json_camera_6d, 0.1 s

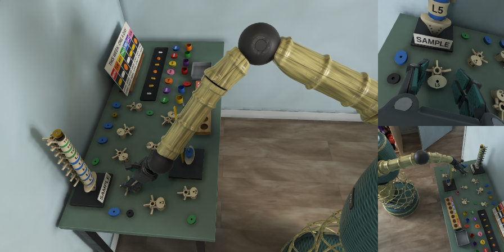R -225 208 1136, -56 39 73, 26 -76 60, 63. Base. Camera 1063, -7 -64 -77
{"arm": {"position": [-0.225, 0.208, 1.136], "rotation": [-0.786, -0.524, -0.327, 0.256, -0.758, 0.600], "gripper": 0.063}, "base": [0.000, 0.000, 0.000]}

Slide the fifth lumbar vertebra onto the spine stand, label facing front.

{"arm": {"position": [-0.228, 0.217, 1.148], "rotation": [-0.787, -0.524, -0.327, 0.256, -0.758, 0.600], "gripper": 0.063}, "base": [0.000, 0.000, 0.000]}
